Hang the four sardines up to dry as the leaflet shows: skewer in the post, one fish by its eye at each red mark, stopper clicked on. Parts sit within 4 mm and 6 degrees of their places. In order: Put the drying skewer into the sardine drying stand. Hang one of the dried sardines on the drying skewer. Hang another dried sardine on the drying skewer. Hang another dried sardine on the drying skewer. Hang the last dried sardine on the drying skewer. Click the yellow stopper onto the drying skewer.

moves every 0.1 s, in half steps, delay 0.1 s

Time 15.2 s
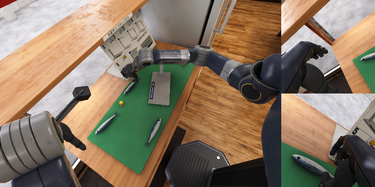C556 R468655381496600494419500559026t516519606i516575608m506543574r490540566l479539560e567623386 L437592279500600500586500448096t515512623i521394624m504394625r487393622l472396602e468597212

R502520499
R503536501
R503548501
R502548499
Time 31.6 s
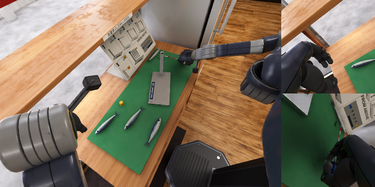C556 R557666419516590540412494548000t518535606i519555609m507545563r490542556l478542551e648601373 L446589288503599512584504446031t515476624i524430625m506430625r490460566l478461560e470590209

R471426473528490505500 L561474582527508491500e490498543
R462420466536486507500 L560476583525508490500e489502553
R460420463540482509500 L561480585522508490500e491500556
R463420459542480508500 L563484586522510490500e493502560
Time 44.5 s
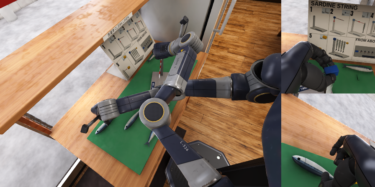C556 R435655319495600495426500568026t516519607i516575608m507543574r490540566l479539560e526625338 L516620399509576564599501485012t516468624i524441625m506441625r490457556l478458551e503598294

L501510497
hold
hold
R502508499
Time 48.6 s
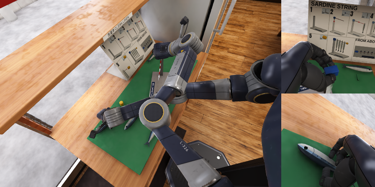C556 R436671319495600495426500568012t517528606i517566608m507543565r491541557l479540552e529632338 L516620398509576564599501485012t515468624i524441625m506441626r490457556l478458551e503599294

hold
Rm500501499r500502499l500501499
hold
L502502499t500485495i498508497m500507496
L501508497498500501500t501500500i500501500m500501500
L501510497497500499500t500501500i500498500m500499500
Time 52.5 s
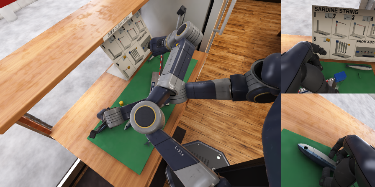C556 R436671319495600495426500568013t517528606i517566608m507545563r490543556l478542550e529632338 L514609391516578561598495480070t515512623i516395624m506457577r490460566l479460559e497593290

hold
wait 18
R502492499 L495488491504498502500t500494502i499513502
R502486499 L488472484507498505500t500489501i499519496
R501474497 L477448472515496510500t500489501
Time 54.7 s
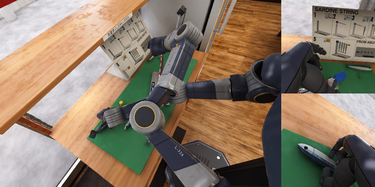C556 R436671319496600495426500568013t517528606i517566608m507545563r490543556l478542550e529632338 L513608391515577561598496481069t515511623i515397624m506456574r490460566l479460559e497593290

R503464494499500503500 L465428460521492513500t501489499i501513485
R512452484494502510500 L459418450526492513500t500491495i501511486e453480451
R524444477491504517500 L455418443529494514500t500489489i501509490e447482440
R536438470484504525500 L453422435530498513500t501488484i501503496e445488432
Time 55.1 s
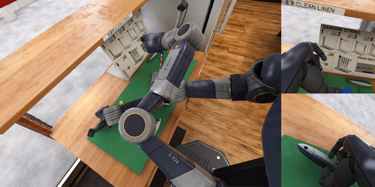C556 R437664317492599493427499568013t517528606i517566608m507545563r490543556l478542550e529631339 L506593383506568573599507486042t516496623i515421612m506456574r490460566l479460559e489589282

R546430467480504533500 L451428427529500511500t501489486i501501499e444494424
R552426475475502533500 L450434421528500509500t500496499i501503499e445506416
R553424488472498532500 L449440416529502506500t499495504i501508498m500500498r500500498l500500498e448518410
R553422504470492531500 L447450413530506504500t500499499i499500500m500500499r500500501l500501500e450536402
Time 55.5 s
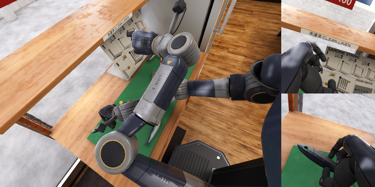C556 R445648311470593479430493571013t517528606i517566608m507545563r490543556l478542550e535638347 L494576368500550587598518490027t516483608i517425607m506456574r490460566l479460559e477588266

R554422517468486528500 L448458410531508501500t500494495i500504499m500500499r500500499l500500499e456550396
R554422529465482523500 L446466406534510499500t500503495i499496501m500500501r500500501l500500501e468564392
R554424538464480518500t501506498i501493496 L448476405533512497500t500501498r500500501l500500501e478582386
R553426543462480515500 L450488404533514493500e493598388
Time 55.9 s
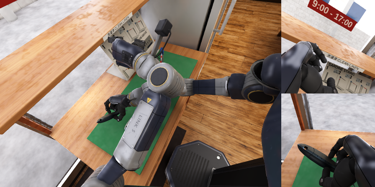C556 R456631313454577455425494566013t517528606i517566608m507545563r490543556l478542550e546646355 L482566348504528596597522489022t516480607i517429607m506456573r490460565l479461559e467598243

R550428547462478510500 L451500406533516490500t500499499e512612392
R549432548463478503500 L455516410536518486500e533626400
R544438544467480498500 L459530417536520482500e551630413
R533454534475484496500 L467548431536520479500e567628429
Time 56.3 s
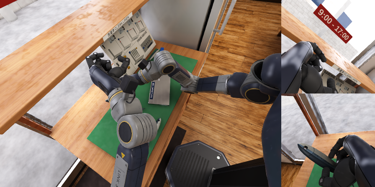C556 R467614322458557429416505554013t518528607i517565607m507545563r490543556l478542550e554649361 L471565328517502599597518483025t516481606i516426607m506456574r490460566l479461560e469622219

R522470522483490498500 L478564446534520476500
R510486510490496499500 L487580466532522472500
L497590483532520472500e579576461
L504596500528518472500e565550465
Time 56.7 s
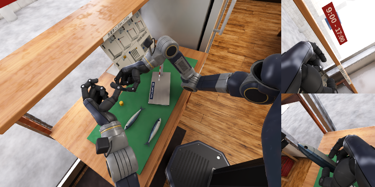C556 R473607327465547419412513546013t518528607i517565607m507545563r490543556l478542550e555647364 L466578315530472591595505471025t516481606i516425607m506456574r490460566l479461560e486648206

L512598514525518472500e541520467
R503498501 L517592525521514472500
L519578533515512478500
L521544536510510485500
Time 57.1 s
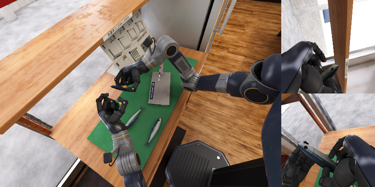C556 R473607327465546419412513546013t518528607i517565607m507545563r490543556l478542550e554647364 L467598317531448580591491459025t516481606i516425607m506456574r490460566l479461560e497656199

L520510535507506492500
L515490530
Ri501494498 L512484525
L509488516
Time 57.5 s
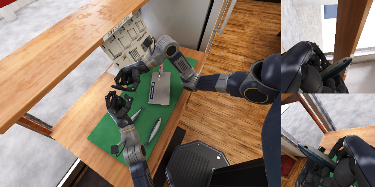C556 R473607327465546419412513546013t518528607i517565607m507545563r490543556l478542550e554647364 L471603325531441575588487454025t516481606i516425607m506456574r490460566l479461560e498660206

L507492508
hold
hold
hold
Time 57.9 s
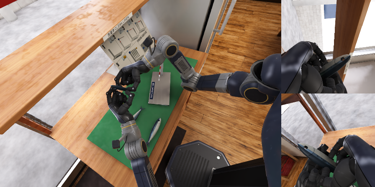C556 R473607327465546419412513546013t518528607i517565608m507545563r490543556l478542550e554647364 L472601327531442575588487454025t516481606i516425607m506456574r490460566l479461560e501664212

hold
L503498501
hold
L503498501
hold
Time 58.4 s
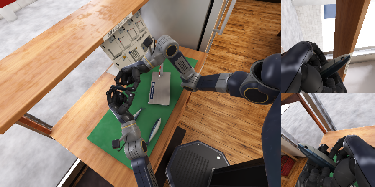C556 R473607327465546419412513546013t518528607i517565608m507545563r490543556l478542550e554647364 L472601327531442575588487454025t516481606i516425607m506456574r490460566l479461560e501664212

hold
hold
L502498499499502498500t501496500i501505500
L502496499497502495500
L500496500497502495500t501496500
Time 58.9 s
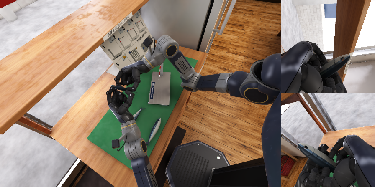C556 R473607327465546419412513546013t518528607i517565608m507545563r490543556l478542550e554647364 L472601327531442575587486453022t516479606i517428607m506456574r490460566l479461560e501664212

Li500505500
Li500505500
L502498499500502500500t500497500
Lt500497500i500505500
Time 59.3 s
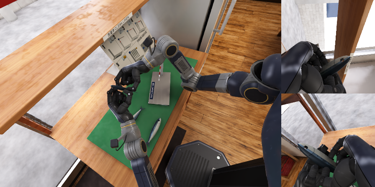C556 R473607327465546419412513546013t518528607i517565608m507545563r490543556l478542550e554647364 L472601327530442576587484453016t517476606i517433608m506456574r490460566l479461560e502665213

Lt500496500i500499500
R502500499 Lt501496500i500499500
Lt500500499i500502499
Lt500498499i501506498m500500498r500500498l500500498
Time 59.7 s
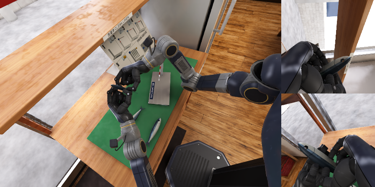C556 R473607327465546419412513546013t518528607i517565608m507545563r490543556l478542550e554647364 L472601327531442575586484452013t517473607i517433608m506456574r490460566l479461560e501664212

Lt500496498i501508497m500500497r500500497l501500497
Lm500500497
Lt500494498m500500497r500500497l501499497
Lm500500497r500500497
Lm500500497l500500498
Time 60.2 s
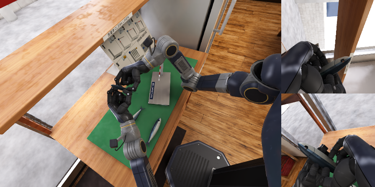C556 R473607327465546419412513546013t518528607i517565608m507545563r490543556l478542550e554647364 L472601327531442575586484452013t517473606i517434608m506456571r490460563l479461557e501663212

Lm500500497r500500497l500500498
Rt500505498i501495498
Rt500502499i500498499 Lm500500497r500499497l500499498
Rt500499500i500501500
Rt500498500i500502500 Lm500500497r500499498l500499498
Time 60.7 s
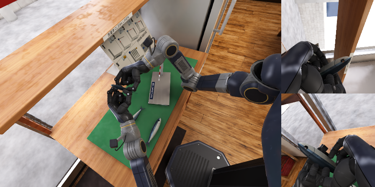C556 R473607327465546419412513546013t518528607i517565608m507545563r490543556l478542550e554647364 L472601327531442575586484452012t517473607i517434608m506456566r490460559l479460553e501663212

Rt500496500i500504500
Rt499495500i499505500 L502500499
Rt499493500i499508500m500499505r500499502l500500503 Lm500499499r499499499l500499499
Ri499506500m500498507r500498506l500499503
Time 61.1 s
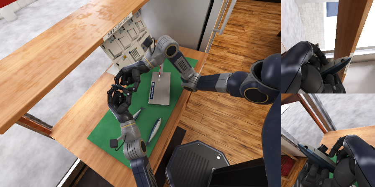C556 R473607327465546419412513546020t518523607i517570608m507545563r490543556l478542551e554647364 L472601327531442575586484452012t517473607i517434608m506456563r490459557l478459552e501663212

Rt499497500m500498508r500498504l501498506
Rm500500506r500498507l500499503 Lr500498499
Rm500500504l501498503
Rr500499505l501499503
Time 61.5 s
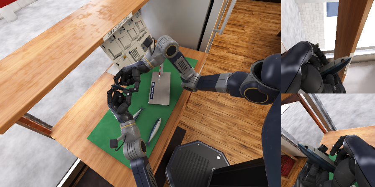C556 R473607327465546419412513546025t517519607i516575608m507543572r490540562l478540556e554647364 L471601327531442575586484452013t517473607i517434608m506455563r490457556l478458551e500663212

Rr500500502
Rm500500501l500500502
R503498501 L503500498
R505496504l500500501 L501502495
R508494509 L503506494498498501500
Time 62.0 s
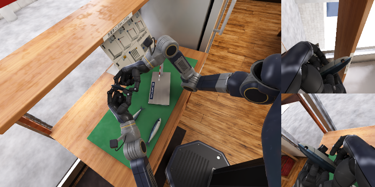C556 R473607327465546419412513546025t517519607i516575608m507543574r490540566l479539559e554647364 L472601327531442575586484452013t517473607i517434608m506455563r490457556l478458551e500663212

R513488518 L514512501497494506500
R519480528 L526518513495492512500
R532476539500498500500 L539522531494488517500
R543474547501496502500 L547528545490484519500
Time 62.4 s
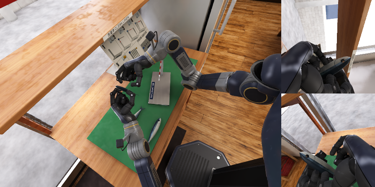C556 R476604332465547419412513546025t517519607i516575608m507543574r490540566l479539559e555646366 L475604329530446578590488457013t517473607i517434608m506455563r490457556l478458551e505667213

R544476540 L544536544486482515500
R534482527 L538540538484482512500
R519490512500498500500e511494512 L533540529484484509500
L530538524485486506500
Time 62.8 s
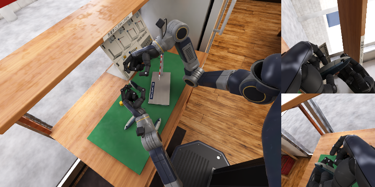C556 R484599340466546418411512544025t516519607i516575608m507543574r490540566l479539559e558644370 L484613339525458587595495470013t517473607i517434608m506455563r490457556l478458551e525676228

L532534519485488506500
R501500497 L536532514482490506500
L543532510481492507500
L552532510479494508500
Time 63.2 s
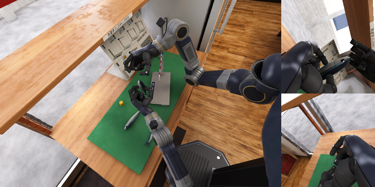C556 R484600340466546418411513544025t516519607i516575608m507543574r490540566l479539559e559644371 L491621343519471594598496479013t517473607i517434608m506455563r490457556l478458551e535677231

L562534508477494509500
L568536507475494510500
L560528505480496509500
L543518503488500507500
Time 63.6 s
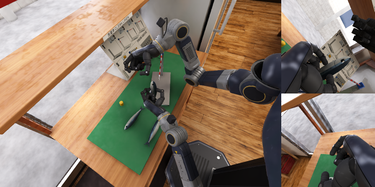C556 R484600340466546418411513544025t516519607i516575608m507543574r490540566l479539559e559644371 L504630345516489598599499484013t517473607i517434608m506455563r490457556l478458551e540677227

L522510501
L507502500498500501500
L502500499
hold
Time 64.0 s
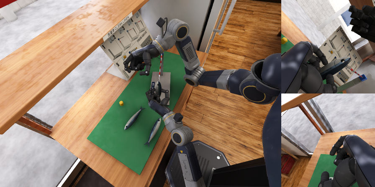C556 R484600340466546418411513544025t516519607i516575608m507543574r490540566l479539559e559644371 L508632346516493598599500484013t517473607i517434608m506455563r490457556l478458551e541677226

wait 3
L501500497
R502498496
hold
hold
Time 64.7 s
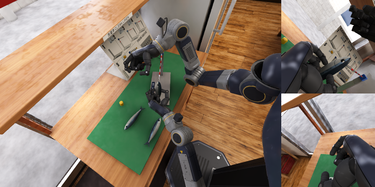C556 R484599340466546418411513544025t516519607i516575608m507543574r490540566l479539559e559644371 L508632345516493598599500484013t517473607i517434608m506455563r490457556l478458551e541677226

R501500497
hold
L502500503
R501498497 L502500508504500500500
L505502513507502500500
L505500516505502501500
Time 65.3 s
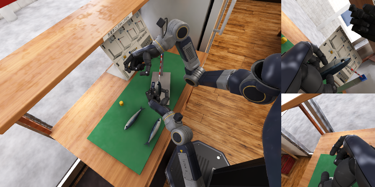C556 R484600340466546418411513544025t516519607i516575608m507543574r490540566l479539559e559644371 L508633346516492598599500484013t517473607i517434608m506455563r490457556l478458551e540677227

L506500518
L506498518503500501500
L504498519
L505498520
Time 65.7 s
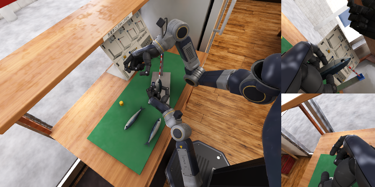C556 R484600340466546418411513544025t516519607i516575608m507543574r490540566l479539559e559644371 L509633351517489598599501483013t517473607i517434608m506455563r490457556l478458551e538677229

L505498520
L505498516
L504500511
L504498507
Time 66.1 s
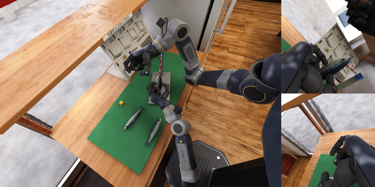C556 R484600340466546418411513544025t516519607i516575608m507543574r490540566l479539559e559644371 L510633355517489598599501483013t517473607i517434608m506455563r490457556l478458551e535677233

L501498502
hold
hold
hold
L501498506
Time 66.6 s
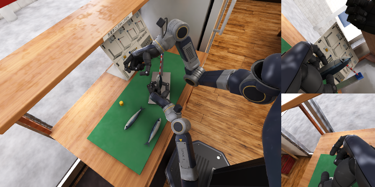C556 R484600340466546418411513544025t516519607i516575608m507543574r490540566l479539559e559644371 L510632356517489598599501483013t517473607i517434608m506455563r490457556l478458551e534677235

L504498519
L507498533t501494497i501507498
L510498545
L510496554
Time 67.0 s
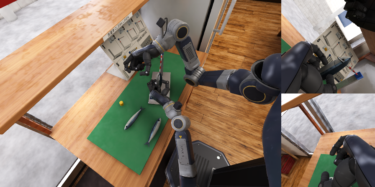C556 R484600340466546418411513544025t516519607i516575608m507543574r490540566l479539559e559644371 L510632361517489598599501483013t517473607i517434608m506455563r490457556l478458551e532676238

L510496557
L510496557e471482554
L510496557499502498500e475480553
L509498555e483480551
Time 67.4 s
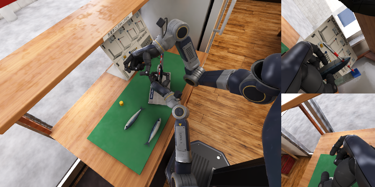C556 R484600340466546418411513544025t516519607i516575608m507543574r490540566l479539559e559644371 L513632374517488598599502483013t518473606i517434609m506455563r490457556l478458551e527673250

L512498553
L510496545
L507496535
L504498523
